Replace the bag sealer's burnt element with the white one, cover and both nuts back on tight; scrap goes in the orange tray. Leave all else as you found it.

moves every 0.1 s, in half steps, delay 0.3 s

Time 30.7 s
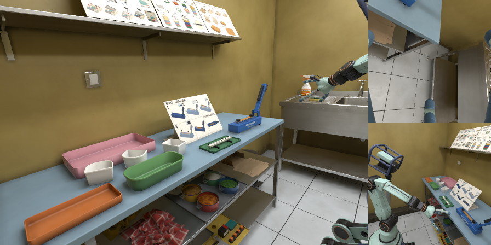C515 R687542535478552583583466544142t500418647i571541647m429541647e711482402

hold
E510501
E534502
E568504
E599505
E617507
E617507
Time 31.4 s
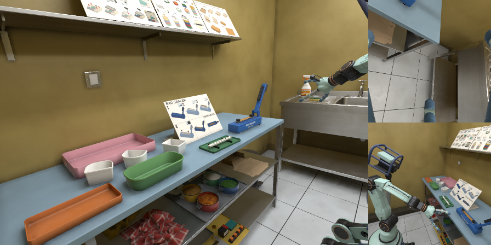C515 R687542535478552583583466544142t500418647i571541647m429541647e711482402

E600506
E568504
hold
hold
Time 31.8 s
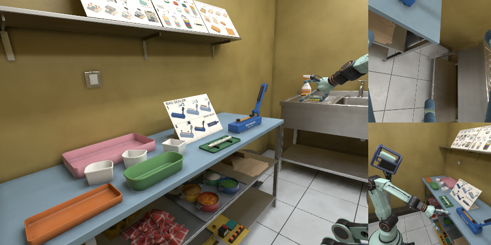C515 R687542535478552583583466544142t500418647i571541647m429541647e711482402

hold
hold
hold
hold
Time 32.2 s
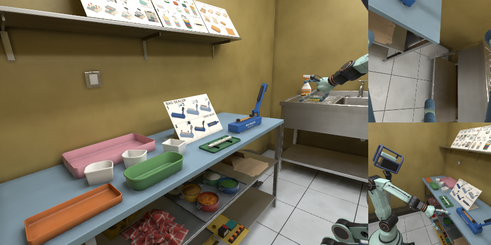C515 R687542535478552583583466544142t500418647i571541647m429541647e711482402

hold
B503501501
B510505502
B519510504
B528515506
B536518507
B543522509
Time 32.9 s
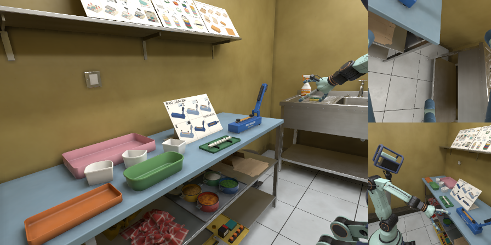C515 R685542536477551583583466544142t500418647i571541647m429541647e710482403

B549525510
B554528512
B557529512
B559530512
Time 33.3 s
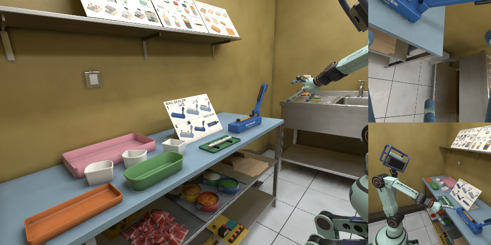C515 R668542543476552582582466546142t500418647i571541647m429541647e695482410

B560531513
B560532513
B558530512
B554528511
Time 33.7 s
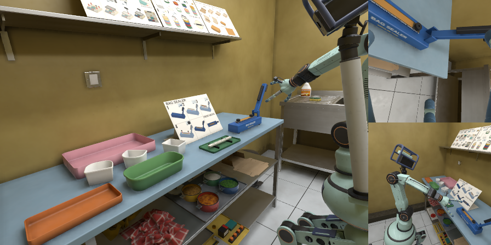C515 R639542553473552581580466549142t500418647i571541647m429541647e671482422

B550526511
B545523510
B538519508
B530515506
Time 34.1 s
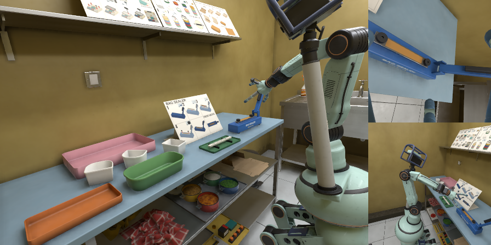C515 R608542563470552580578465552142t500418647i571541647m429541647e646482433

B522511505
B513507503
hold
hold
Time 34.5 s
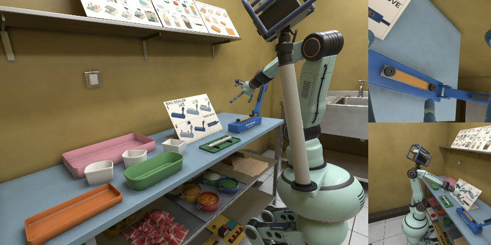C515 R588542569468552579577465554142t500418647i571541647m429541647e629482440

hold
hold
hold
E496500
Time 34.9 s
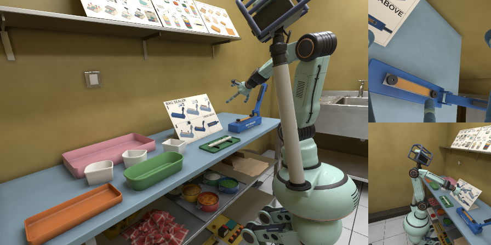C515 R584542570468552579577465554142t500418647i571541647m429541647e626482441

E479502
E449505
E415509
E386513
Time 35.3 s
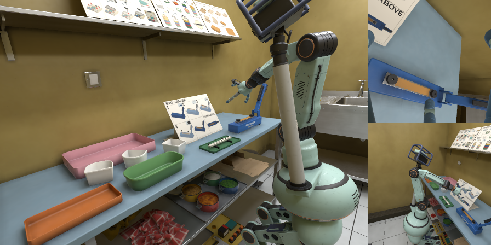C515 R584542570467552579577466554142t500418647i571541647m429541647e626482441

E367515
E361516
E367515
E388513
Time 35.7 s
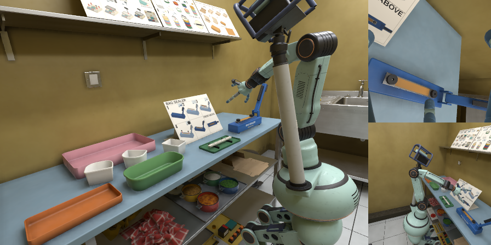C515 R584542570467552579577466554142t500418647i571541647m429541647e626482441

E420509
hold
hold
hold
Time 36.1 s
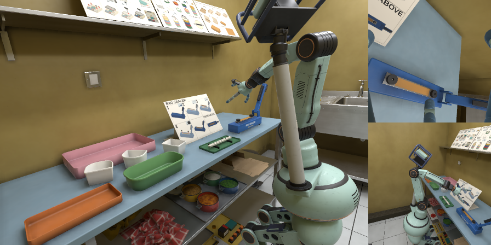C515 R584542570467552579577466554142t500418647i571541647m429541647e626482441

hold
hold
hold
hold
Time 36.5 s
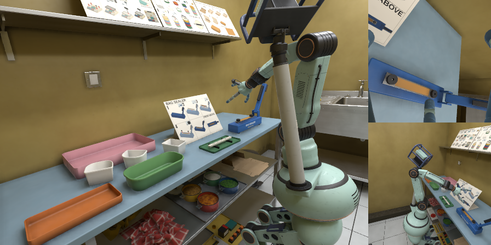C515 R584542570467552579577466554142t500418647i571541647m429541647e626482441

R496502502496500504500t500509500i492495500m508495500
R492504501491502507500t500512500i490494500m510494500
R492504501t500511500i491495500m509495500
Rt500508499i491495499m509495499
Rt500506500i491495500m509495500
Rt500505500i491495500m509495500
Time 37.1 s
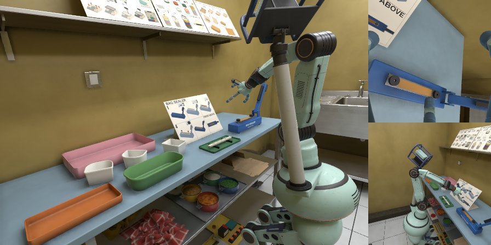C515 R583542570467553578578469554131t500426647i564537647m436537647e625482442

Rt500506500i490494500m510494500
Rt500507500i490495500m510494500
Rt500508500i490494500m510494500
Rt500508500i490494500m510494500
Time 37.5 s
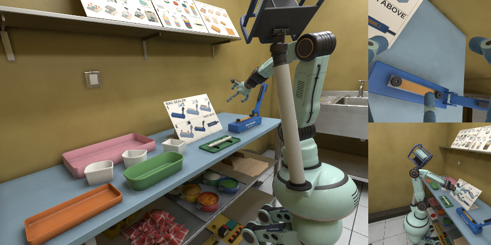C515 R583542570467554578578470554109t500435647i553531647m447531647e625482442

Rt500508500i490494500m510494500
Rt500508500i490494500m511494500
Rt500508500i489494500m511494500
Rt500511500i495497500m505497500
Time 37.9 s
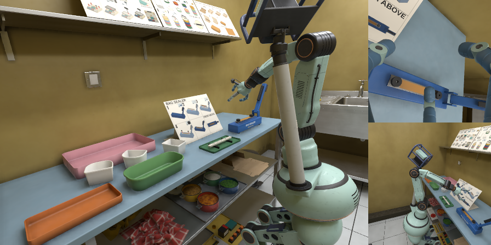C515 R583542570466553578578470554084t500445647i541524647m459524647e625482442

Rt500512500i495497500m505497500
Rt500512500
Rt500503499i494497498m506497498
Rt500510497i484491494m516491494
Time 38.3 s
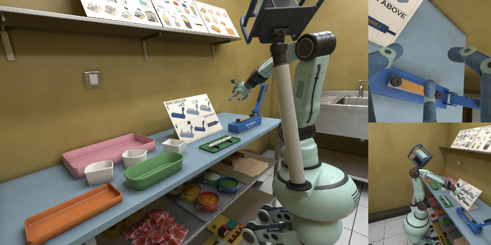C515 R583542570466553578578470554060t500455647i530517647m470517647e625482442

R496502500498500502500t500503499i497498499m503498499
R484506497494498506500t500510498i492495497m508495497
R468510494485498513500t500499502i508505503m491505503
R447520490471498520500
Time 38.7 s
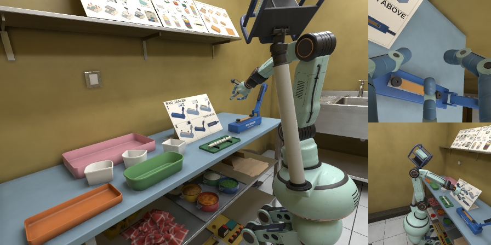C515 R583542570466553578578470554041t500466646i523513645m478513645e625482442

R431530485456502525500
R427538479444508528500m497502501
R436542475434518525500
R453546479430528519500
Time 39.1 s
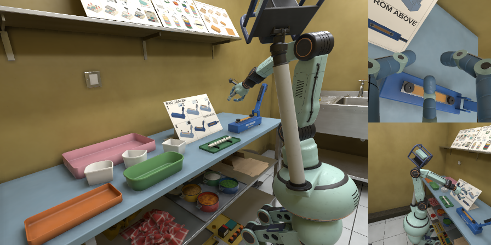C515 R576545568461559570580484558040t500470646i523514646m476513646e625481446

R479544486433536509500
R502542494438546502500
R524538502442554496500
R542534507449558490500
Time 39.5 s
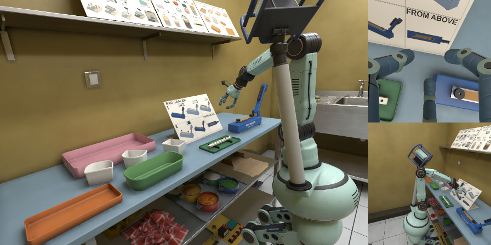C515 R563555563456579544587523544046t500469647i526516646m473515647e622479460

R555530514455562485500
R565524517461566479500
R571518519467564478500
R571514519473560478500
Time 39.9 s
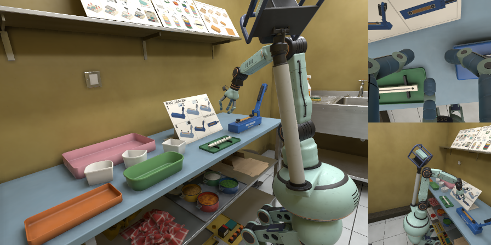C515 R567563562471593521595530496046t500469647i526516646m473515647e617480473

R561508514481548481500
R543504509489534485500
R526502506495520490500
hold
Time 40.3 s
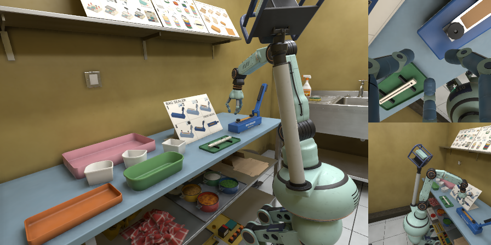C515 R583568566492600505584510447046t500469647i526516646m473515647e613482483

R502500500
hold
hold
R500506506t500502499i498499499m502499499
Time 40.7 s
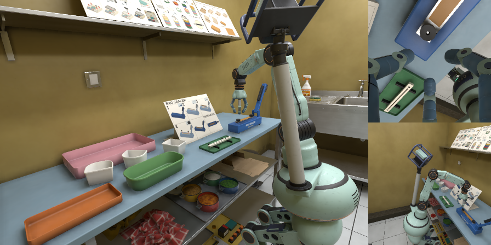C515 R589568567500600500574500433046t500469647i526516646m473515647e612483487

R501514514t500506498i494496498m507496498
R504526526500502500500t500502499i498498499m502499499
R504536532t500504499i495497499m505497499
R502540526t500498501i503502501m497502501
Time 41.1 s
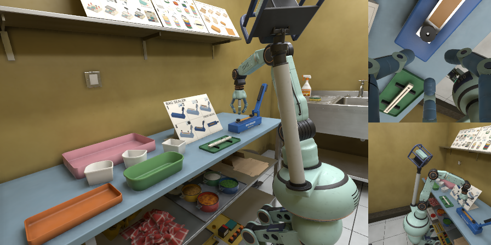C515 R589569568500600500574500433044t500470646i526515646m474515646e612483487

R501540514
R502536506
R502530502
R500522500
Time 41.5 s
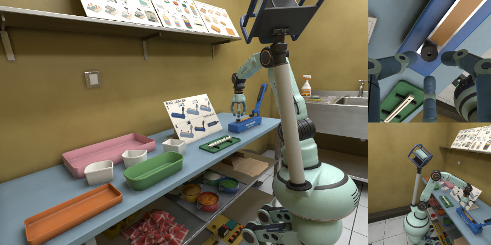C515 R590577573500600500574500432038t500472646i523513646m477513646e610486494

R500516500500502500500
R500508500
hold
hold
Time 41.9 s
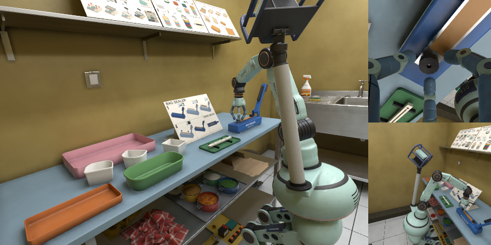C515 R590583574500600500573500432043t500471646i526515646m475515646e610487497

R498500500t500505500i496497500m504497500
Rt500503499i498498499m503498499
Rt500512496i485491494m515491494
R500500500500498500500t500504501i497498501m503498501
R500500500500494500500i499500502m501500502
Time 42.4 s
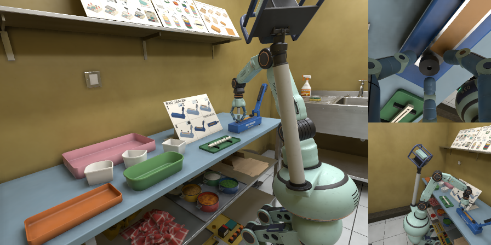C515 R590583574500600500573500432039t500473646i524514646m476514646e609487497

R500500500500488500500t500501500i498499500m503499500
R500500500500464500500t500516492i479488489m521488489
R500500500500434500500t500526485i469482478m531482477
R500500500500410500500t500519490i477486485m525487484
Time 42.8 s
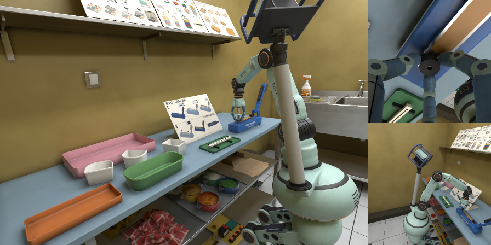C515 R590583574500600500575500434028t500478647i519511646m481511646e609487497

R500498500502400500500t500516492i480488488m522490487
R500498500502394500500t500516492i479487487m523490487
R500498500500392500500t500518491i477486485m524489485
R500500502500392500500t500517492i478486486m524489486
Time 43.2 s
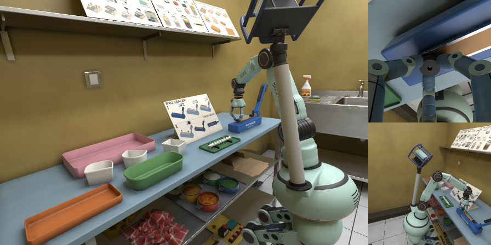C515 R590583574500600500598500481020t500482645i516510645m484508645e609487497

R500500502500394500500t500516492m523489486
R500498500500392500500i479487487m522490487
R498500500500392500500t500515493i480487488
R498500500500392500500m521491488
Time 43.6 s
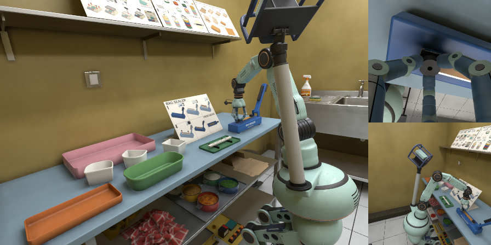C515 R590583574500600500582500557021t500482645i516510645m484508645e609487497

R498498500500394500500
R498500500500394500500t500514493i481488488
R498500500500392502500i482488489m520492489
R498500500500390502500t500513493
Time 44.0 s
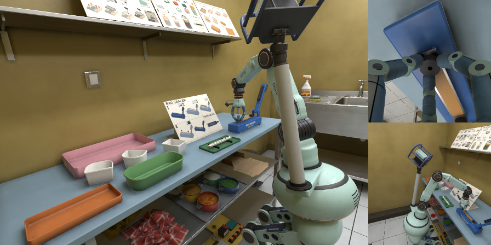C515 R590583574500600500515500599021t500482645i516510645m484508645e609487497

R498500500500392500500t500513494i483488490
R498500500502392500500
R498500498502392500500
R498500498500392500500
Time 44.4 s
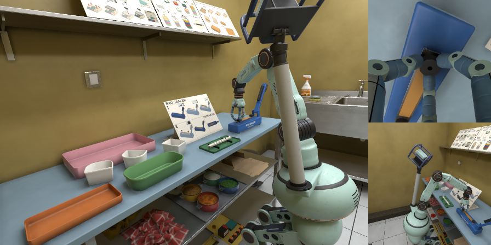C515 R590583574500600500439500579021t500482645i516509645m484509645e609487497

R498500498500394500500t500513494i482489490m519493490
R500500498500392500500
R500500498500394500500i483489490
R500500498500394500500t500512494i483489490
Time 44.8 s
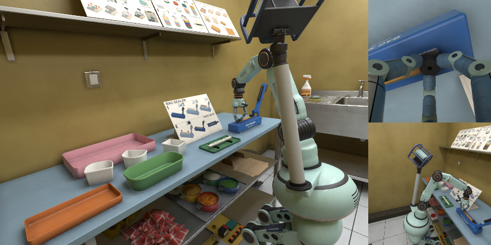C515 R590583574500600500401500510021t500482645i516509645m484509645e609487497

R500500498502394500500
R500500498502392500500
R500500498500392500500
R500500498500406500500
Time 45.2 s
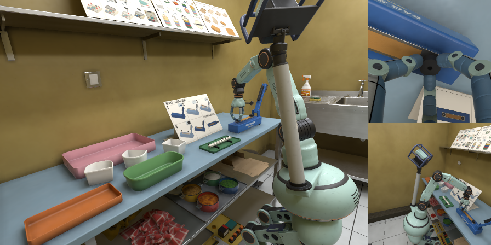C515 R590583574500600500423500436021t500482645i517509645m484509645e609487497

R502500498500420500500
R502500500500452500500
R502500500500484500500
hold
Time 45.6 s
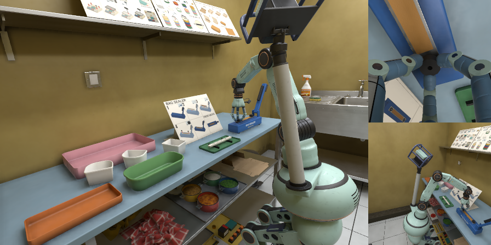C515 R590583574500600500487500401021t500482645i517509645m484509645e609487497

hold
R502500500500504500500t500506498i491495496m510496496
R502500500500512500500t500499500i499500500m501500500
R500500500500536500500t500498500i502501500m498501500
R500500500500564500500t500496500i503502500m497502500
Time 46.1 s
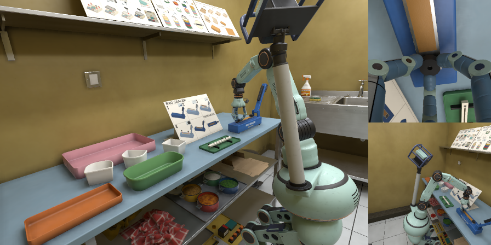C515 R590583574500600500501500400021t500482645i517509645m484509645e609487497

R502500500500586500500
R500500500500598500500
R500500500498600500500t500499500i502501500m498501500
R500500500498604500500t500498501i502501501m497501501
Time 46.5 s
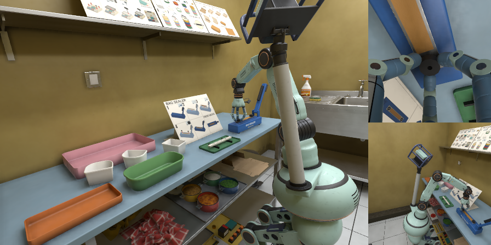C515 R590583574500600500476500403026t500479646i519510645m482511646e609487497

R500500500500602500500t500498501i502502501
R500500500500602500500t500498501m498501501
R500500500500602500500
R500500500498604500500t500499500m499501500
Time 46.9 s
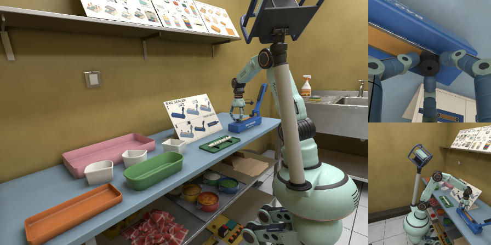C515 R590583574500600500416500446031t500476646i521511646m480512646e609487497

R500500500498604500500i501500500
R500502500500602500500
R500500500500602500500
R500500500500602500500
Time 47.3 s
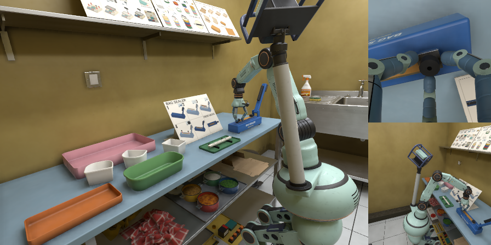C515 R590583574500600500402500520035t500474647i522513646m478513647e609487497

R500500500500604500500
R500500500500602500500
R500500500500602502500
R500500500500604502500
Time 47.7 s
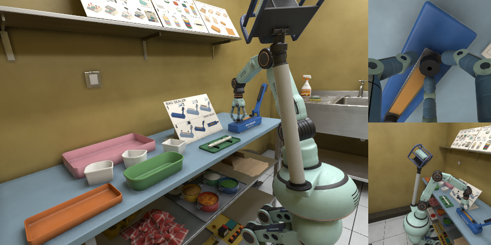C515 R590583574500600500444500583036t500474647i523513646m478513647e609487497

R500500500498602500500
R500500500498600500500
R500500500500602500500
R500500500500602500500
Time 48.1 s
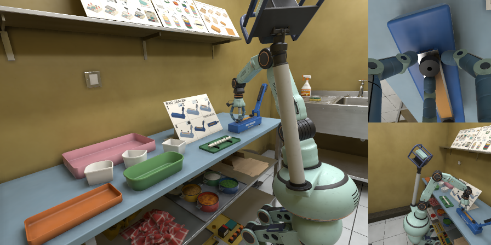C515 R590583574500600500518500598036t500474647i523513646m477513647e609487497

R500500500500602500500
R500500500500600500500
R500500500500592500500
R500500500500574500500
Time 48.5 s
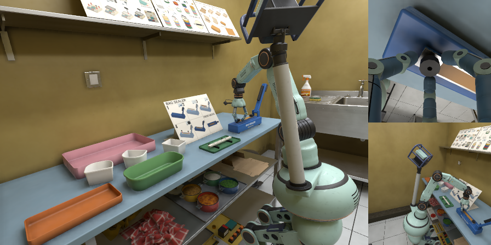C515 R590583574500600500581500559036t500474647i523513646m477513647e609487497

R500500500500544500500
R500500500500516500500
hold
hold
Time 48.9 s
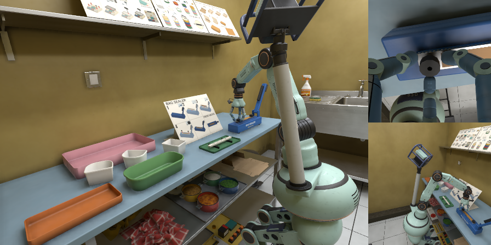C515 R590583574500600500600500496036t500474647i523513646m477513647e609487497

Rt500505500i496498500m504497500
R500500500500496500500
R500500500500494500500t500505500i496498500m504497500
R500500500500486500500t500501500i498499500m501499500
R500500500500460500500t500505498i493496497m507496497
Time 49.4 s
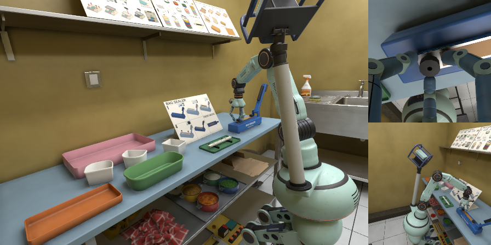C515 R590583574500600500599500488035t500475647i522513646m478513647e609487497

R500500500500430500500t500511495i487493494m514492493
R500500500500408500500i487493494m514493493
R500498500500396500500i489493494
R500498500500390500500t500510496i488492494m515494493
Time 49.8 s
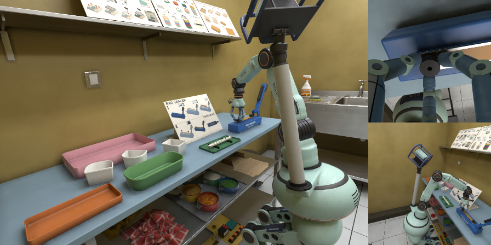C515 R590583574500600500600500504025t500480646i518510646m481510646e609487497

R500498500500392500500t500511495i487491492m516493492
R500498500502390500500
R500498500502390500500
R500498500500390500500i487491493
